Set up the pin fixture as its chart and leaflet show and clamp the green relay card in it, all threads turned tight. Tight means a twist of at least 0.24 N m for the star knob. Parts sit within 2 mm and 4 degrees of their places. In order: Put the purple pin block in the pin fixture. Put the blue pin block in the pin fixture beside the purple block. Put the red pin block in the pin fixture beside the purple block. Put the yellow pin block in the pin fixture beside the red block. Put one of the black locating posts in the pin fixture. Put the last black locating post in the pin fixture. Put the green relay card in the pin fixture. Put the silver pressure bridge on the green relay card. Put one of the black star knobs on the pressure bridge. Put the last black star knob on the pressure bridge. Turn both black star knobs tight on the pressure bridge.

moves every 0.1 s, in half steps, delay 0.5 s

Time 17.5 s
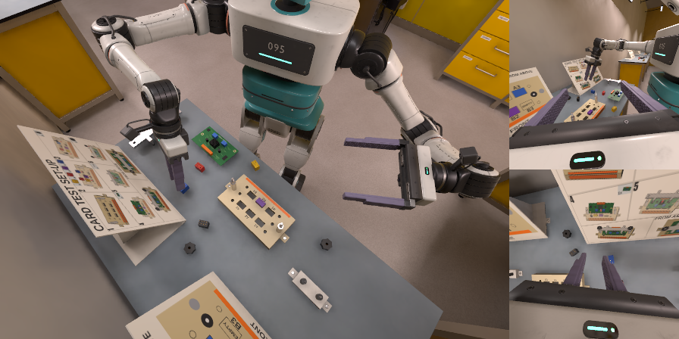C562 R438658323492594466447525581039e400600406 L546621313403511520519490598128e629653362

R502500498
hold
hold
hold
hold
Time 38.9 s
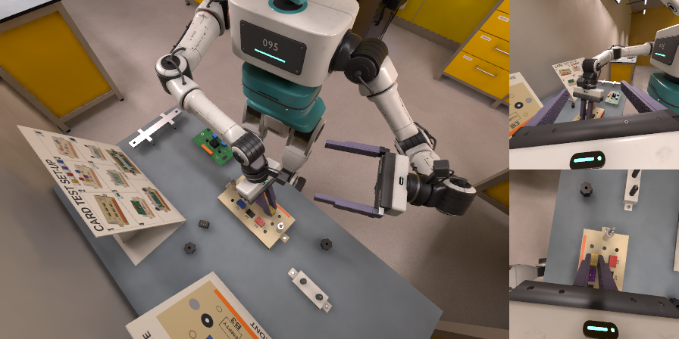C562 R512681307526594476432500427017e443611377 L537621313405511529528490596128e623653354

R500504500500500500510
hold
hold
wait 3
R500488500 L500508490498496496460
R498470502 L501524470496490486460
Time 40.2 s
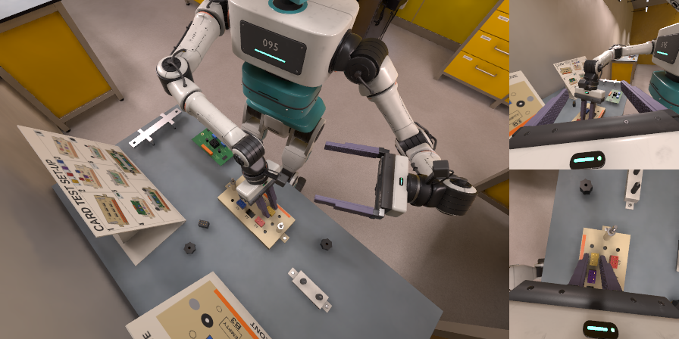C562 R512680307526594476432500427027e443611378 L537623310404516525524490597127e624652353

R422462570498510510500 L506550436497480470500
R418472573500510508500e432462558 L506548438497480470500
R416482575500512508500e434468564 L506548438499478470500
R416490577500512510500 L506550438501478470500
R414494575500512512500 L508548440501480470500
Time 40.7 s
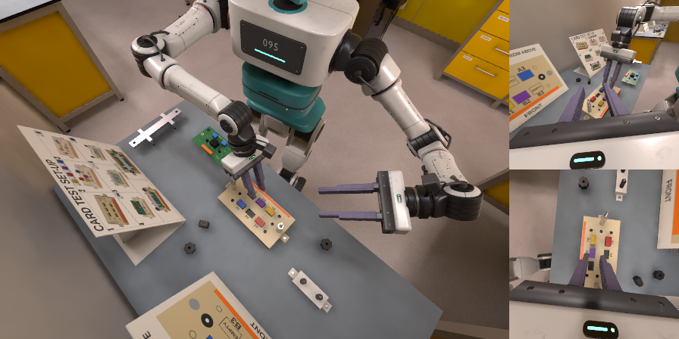C562 R497664320518594471427493432027e426599386 L538637293409541507504491600039e628643349

R414496575500512512500 L510548440501480470500
R414496577500512510500 L510548440503478472500
R416498575502512510500 L510548440503478472500
R420498572502512510500 L508548440505480472500
R432498562502510508500e472492577 L508546440507480472500
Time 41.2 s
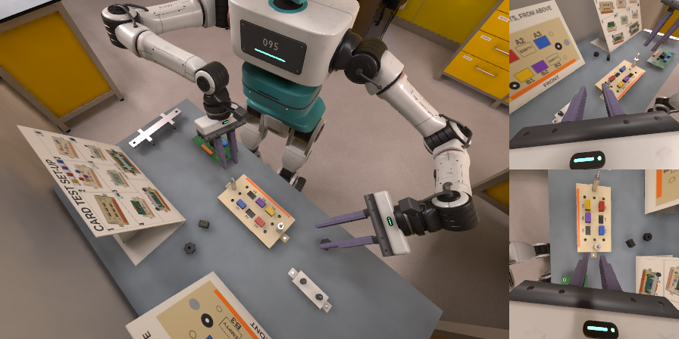C562 R474659340506594468421485441027e408592404 L539650276424565491483493598039e630629342

R451498546500506506500e482492561 L508546442507478470500
R469498527500504506500e491498534 L510544446507480472500
R486500512 L510540450507482474500
L507534458507484478500
R500502500502500500500 L503526468506488484500
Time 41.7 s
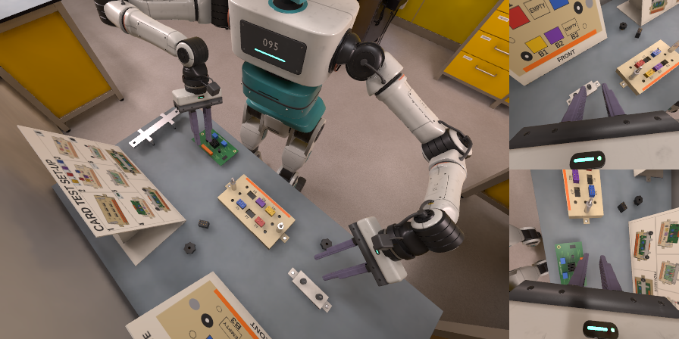C562 R454658358496594466417478449027e398592423 L542662262444581483465496594039e623628333

L503518480502492490500
L500508492500496494500
hold
hold
hold
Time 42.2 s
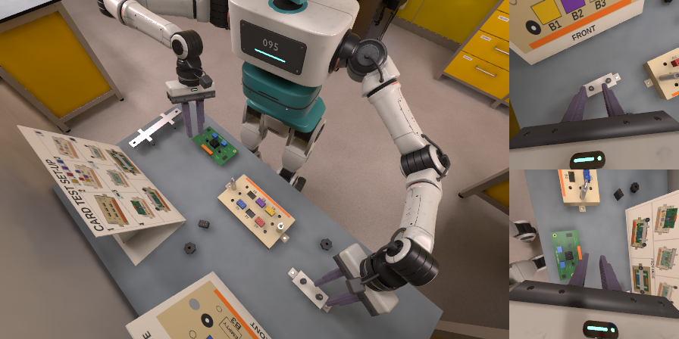C562 R449658363492594466416475451027e395591432 L544673248468593482449499586039e604631321

L500516500
L500532500
L498540500
L498538498
L500534500
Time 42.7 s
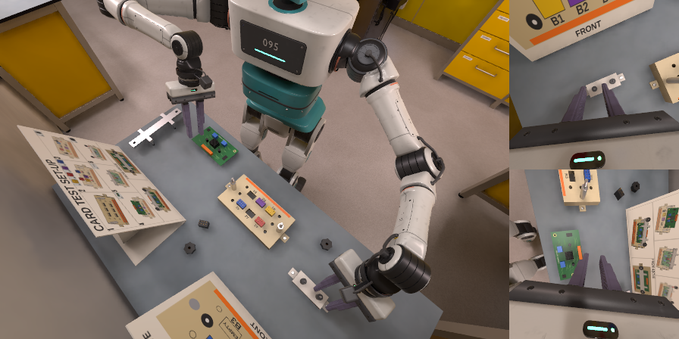C562 R449658363492594467416476451027e395591432 L544674247471594482447500585039e602630320

L500524500
L498512500
hold
hold
L500500500500500502473
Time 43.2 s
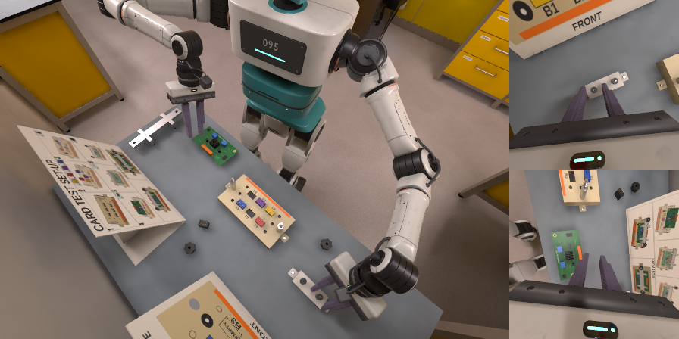C562 R449658363492594467416476451027e395591432 L544684246471594482447500585039e602634322

hold
L502500500500500500500
hold
hold
hold
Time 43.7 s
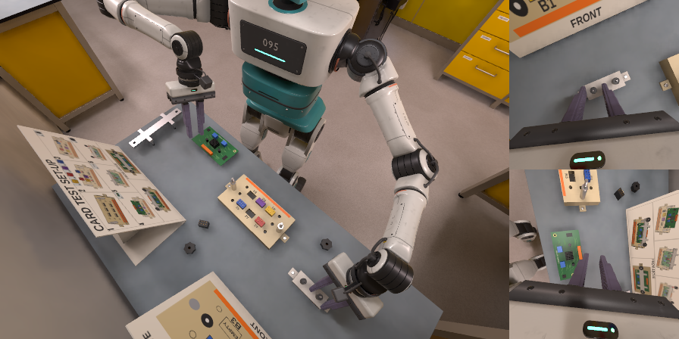C562 R449658363492594467416476451027e395591432 L544685246471594482447500585039e602634322

L500482500500500500495
L498464504500502500500
L491444518500508500500
L483432535500514500500
L470436563500524500500
L459450585502534500500
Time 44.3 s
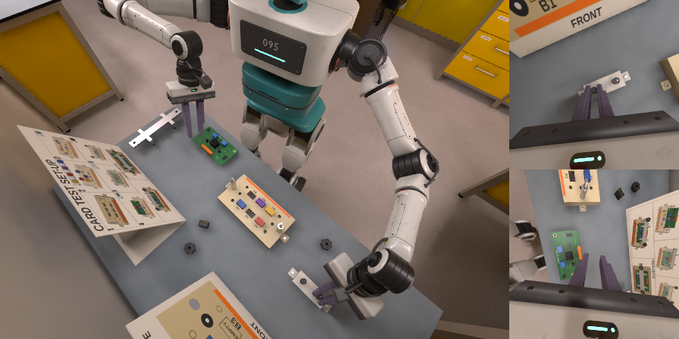C562 R449658363492594467416476451027e395591432 L544685246471594482447500585015e602634322

L457458595502538500500e510502506
L457460599502540500500
L455462599502540500500
L455462599502540500500
L455468599502540500500
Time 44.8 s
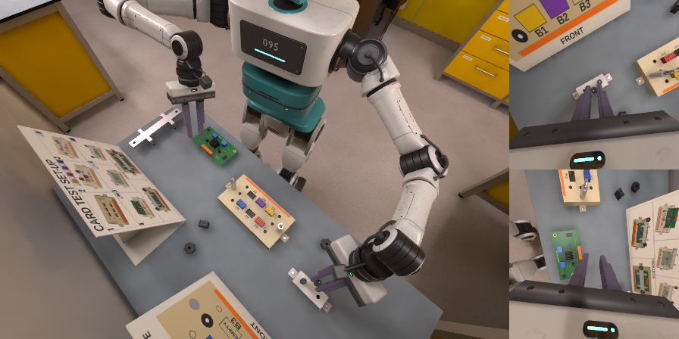C562 R449658363492594467416476451027e395591432 L538669259468594487463501593015e606630322

L457478597502538500500e488494492
L459510589504536500500e500496498
L466544577504532502500
L476570551502522502500
L489580526
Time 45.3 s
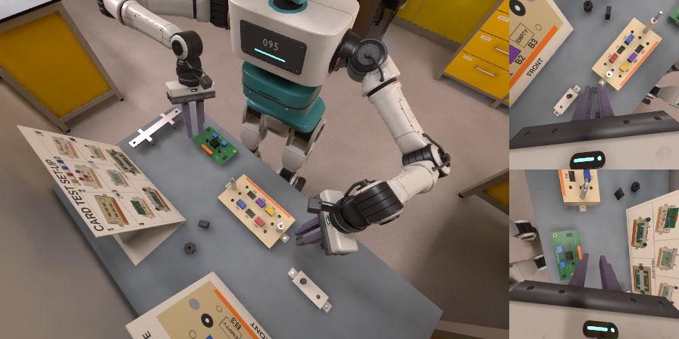C562 R449658363492594467416476451027e395591432 L526658286466594499499501600015e606630322

L496568510
L500548502500502500500
L502524500
hold
L500500500
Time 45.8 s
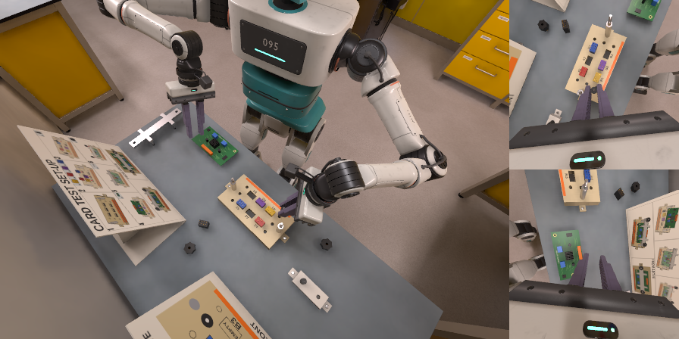C562 R449658363492594467416476451027e395591432 L519670303467594508522500597015e607633324

hold
hold
L498506498
L496514498
L498516500
L500514500
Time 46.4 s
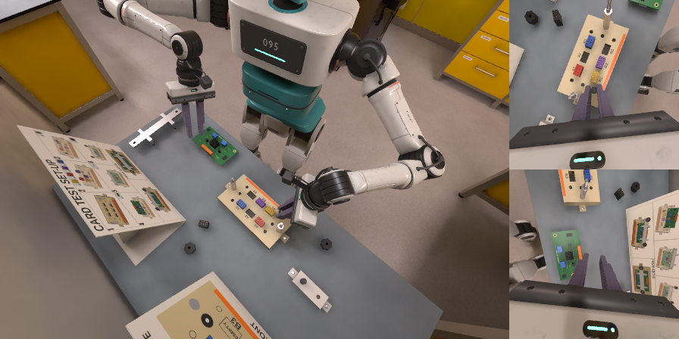C562 R449658363492594467416476451027e395591432 L519677303467594508523500597015e608635325

L500516500
L500518500
L500512500
L500504500
hold
R500500500
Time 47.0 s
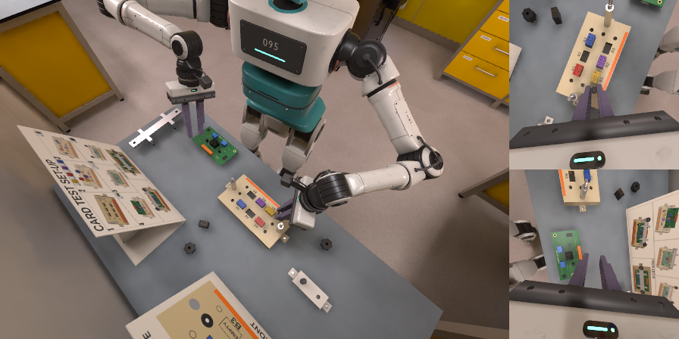C562 R449658363492594467416476451027e395591432 L518680303467594508523500597015e608636326

L500502500500500500510
hold
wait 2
L500498500
L500482500
L500462498
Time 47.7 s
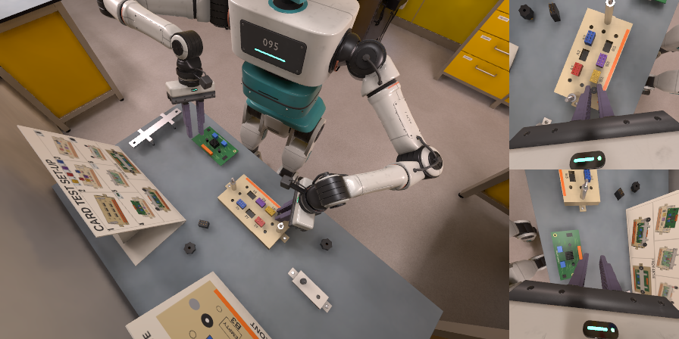C562 R449658363492594467416476451027e395591432 L518682303467594508523500597015e608636326

L500440498
L500422496500498500513
L507422482500494500500
L513434460500488500500
L522466433502478500500
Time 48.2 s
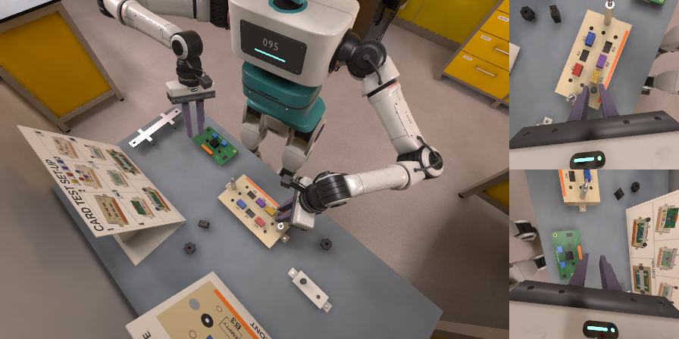C562 R449658363492594467416476451027e395591432 L518679303467594508523500597025e608635325

L529496413502472500500
L531516405500470500500
L531524407498470500500
L531532409498470500500
L531538411498470500500
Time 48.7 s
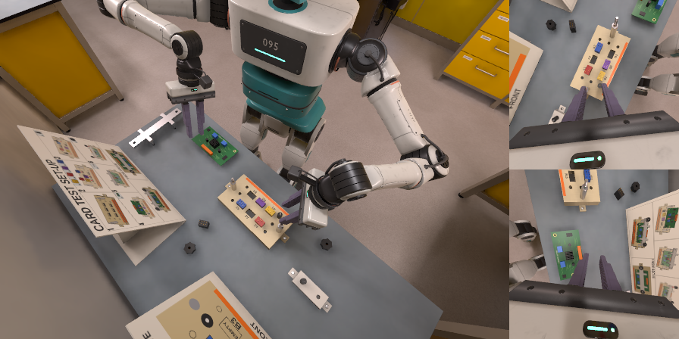C562 R449658363492594467416476451027e395591432 L521661294466594505513500599038e605629322

L529538417498474498500
L524534429498478498500
L518526445498482500500
L513520462498486500500
L507510480
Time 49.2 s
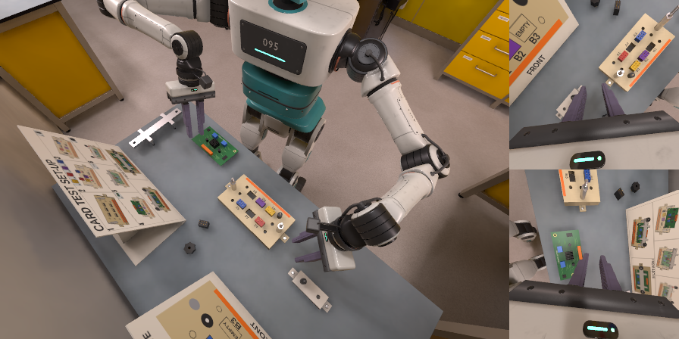C562 R449658363492594467416476451027e395591432 L530668269466594496485499599038e604629321

hold
hold
hold
L500516500
L500532500
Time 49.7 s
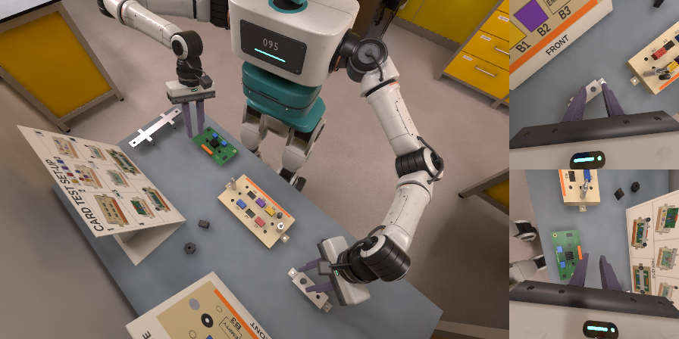C562 R449658363492594467416476451027e395591432 L534674256467594491471499596038e601630320

L498540500
L498538500498500500500
L500534500
L500524500
L500514500
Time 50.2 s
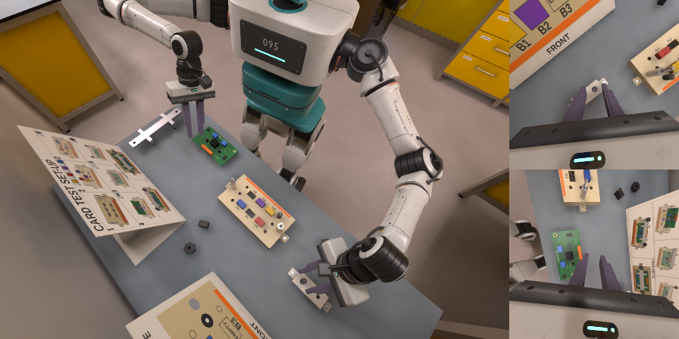C562 R449658363492594467416476451027e395591432 L534678256467594490471500596038e601631320

hold
hold
L500500500500500500474
hold
hold
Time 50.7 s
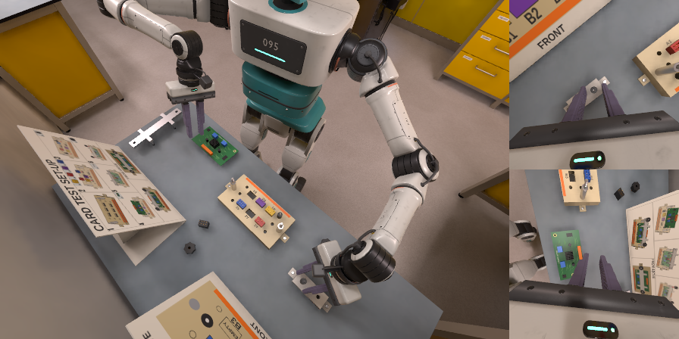C562 R449658363492594467416476451027e395591432 L534685256467594490471500596038e602633321

hold
hold
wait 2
L500498500500500500495
hold
hold
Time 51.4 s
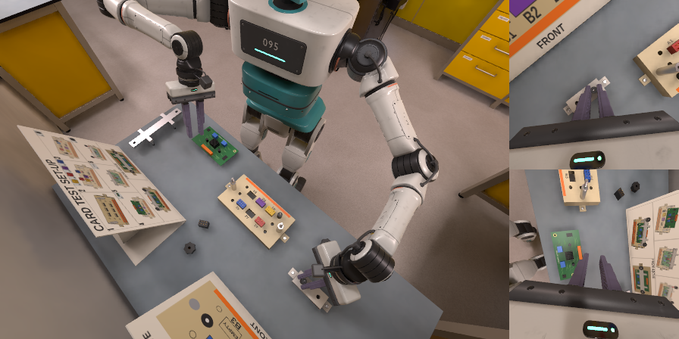C562 R449658363492594467416476451027e395591432 L534686256467594490471500596015e602633321

L500500500
L500498500
L500484500
L498468502
L488452516500506500500
L475446533500516500500
L458452555500526500500
L446464574502532500500e484504494
L439468582502536500500
L441470580502538500500
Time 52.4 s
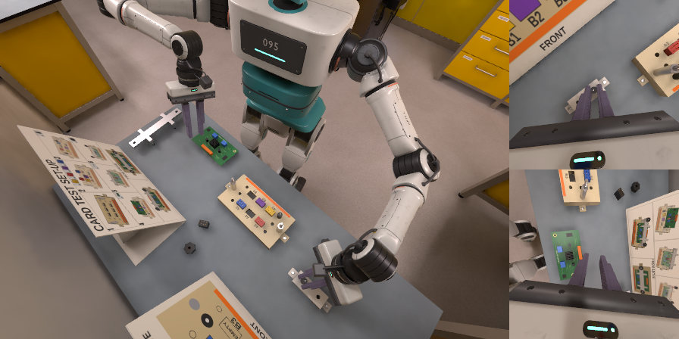C562 R449658363492594467416476451027e395591432 L533681257467594490472500596015e602631321

L441472580502538500500
L439478580502536500500
L439484580500536500500
L441488582500538500500
L443492580502536500500
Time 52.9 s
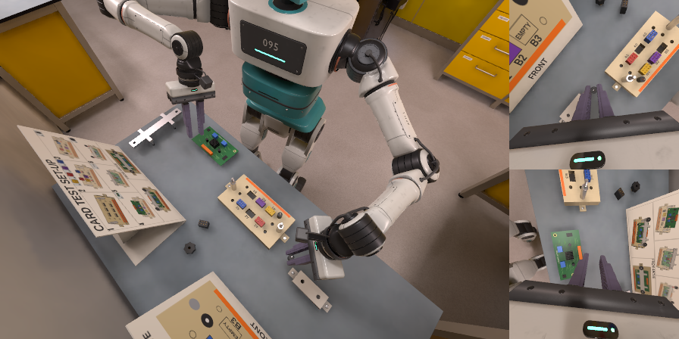C562 R449658363492594467416476451027e395591432 L520669274466594499499501600015e598631319

L443494580502536500500
L441494580500538502500e454494491
L443496580500536500500e452490491
L446502578502534500500
L450514570502532500500
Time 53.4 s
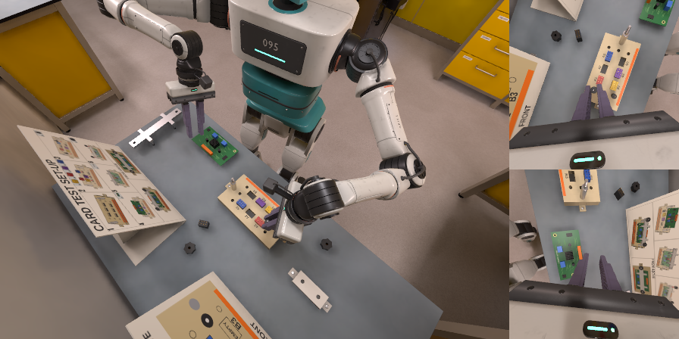C562 R449658363492594467416476451027e395591432 L506664294468594509530501595015e590632317

L467538545500522502500
L485560520500510502500
L498558506
L500544500
L500522500
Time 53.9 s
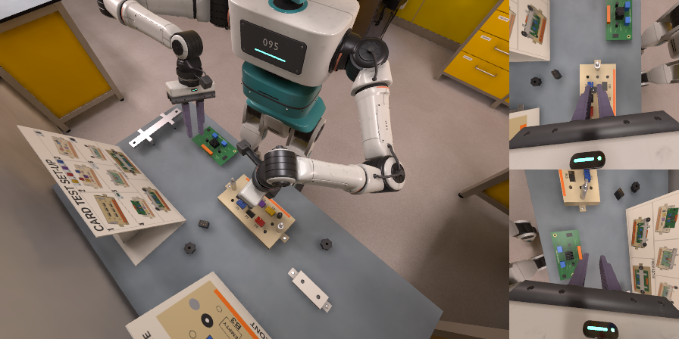C562 R449658363492594467416476451027e395591432 L490664316473594520560500580015e576631314

L500508500
hold
hold
L500506500
L500514498500500498500
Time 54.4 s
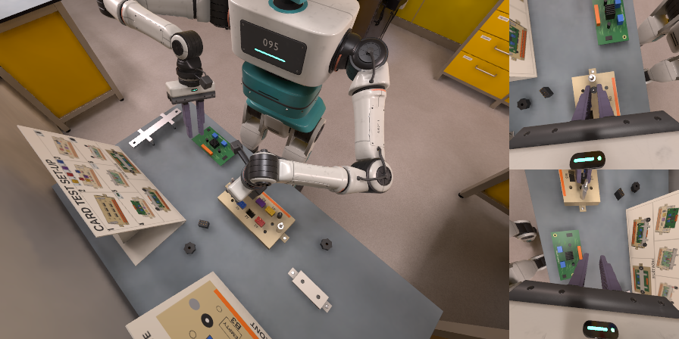C562 R449658363492594467416476451027e395591432 L486677323475594523569500573015e574637317

L500516498
L500514500
L500516500
L500518500
L500512500
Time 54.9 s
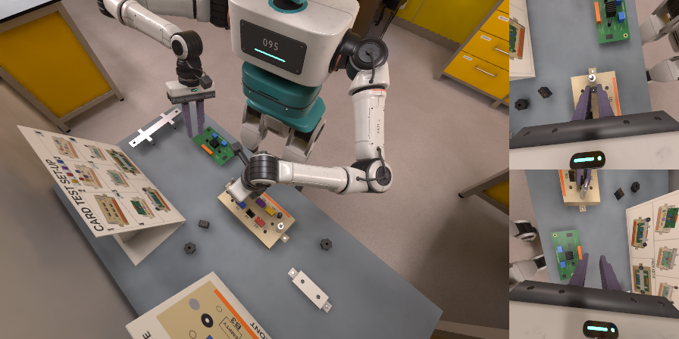C562 R449658363492594467416476451027e395591432 L486678322475594523568501573015e574638317

hold
hold
L500502500500500500510
hold
hold
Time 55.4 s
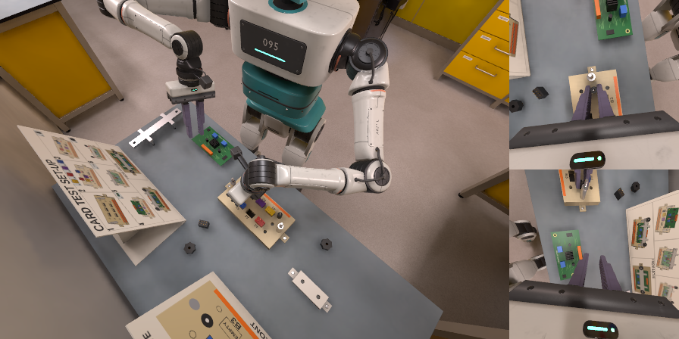C562 R449658363492594467416476451027e395591432 L486682322475594523568500573015e574639318

hold
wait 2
R506510504500496496540 L500488500
R516528512502488490540 L500470500
R523544521504482484540 L502450494500496500500
R529556527507476480540 L511432482498488500500
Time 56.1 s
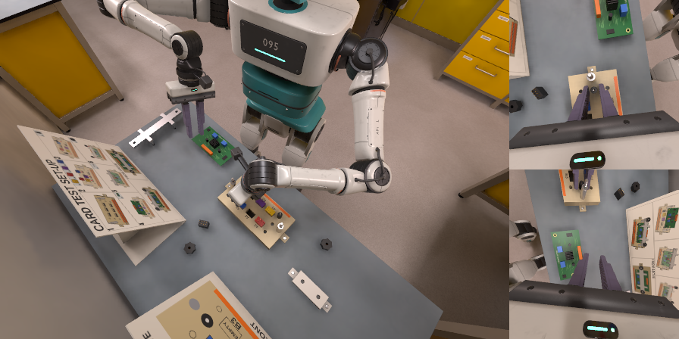C562 R449658363492594467416476451027e395591432 L486683322475594523568500573025e574640318

R531560529509474480540 L523436469496480502500
R531558527509476480539 L533458457494470502500
R527548521506480484500 L538478449494466502500
R519534517504486488500 L540484445494464502500
R512520512502492492500 L542484445492464500500
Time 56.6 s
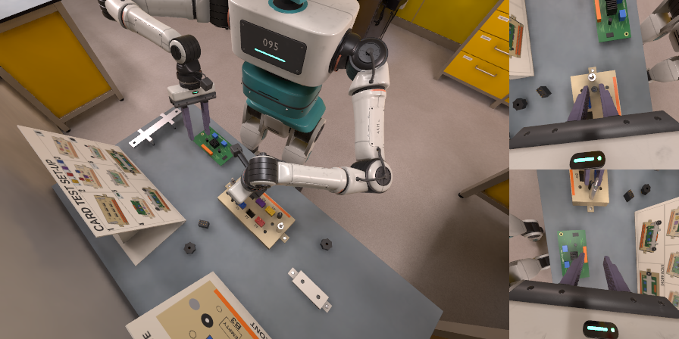C562 R453665366504595469420484442068e393598437 L486675321475594522567500575025e574635316

L542484445492464500500
L542484445492464500500
L542484445492464498500
L542486445492464498500
L542488445492464498500e522494505
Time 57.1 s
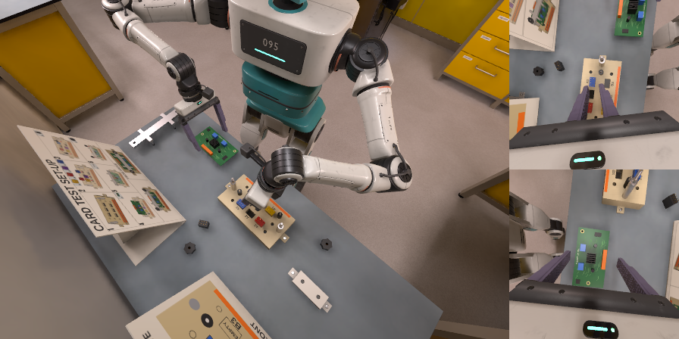C562 R460678372523595477431499428115e392605441 L496665308468595508542506591025e586631316

L544488447492464496500
L546490447492464496500
L546492445492464496500
L546494445492464496500
L544494449494464496500
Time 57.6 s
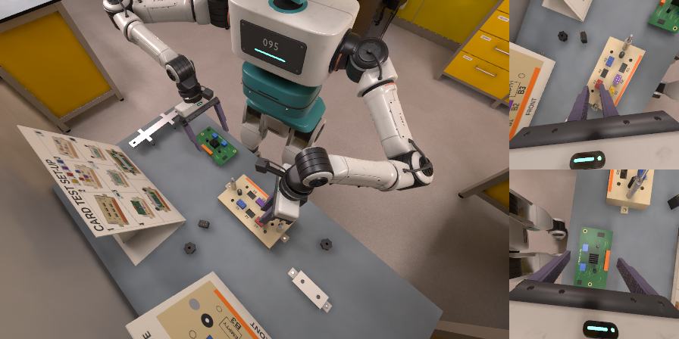C562 R460678373524594477431500427115e392605442 L506661295469595492512513598025e594628316

L541496453494468496500
L535498461494472496500
L525498471496480496500
L515498482498488498500
hold
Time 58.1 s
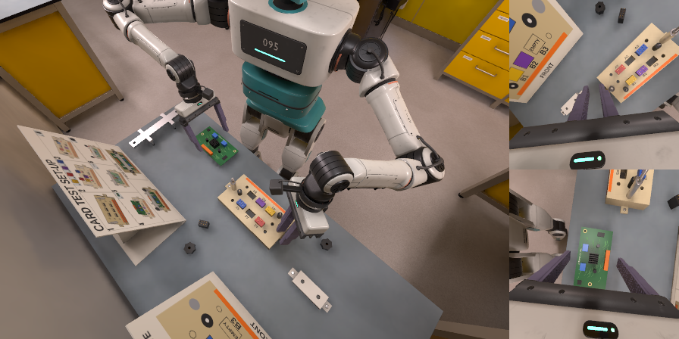C562 R460678373524594477431500427115e392605442 L520659279479594475475520595025e599625317

hold
L500500500
hold
R500508500
R500522500502498500500
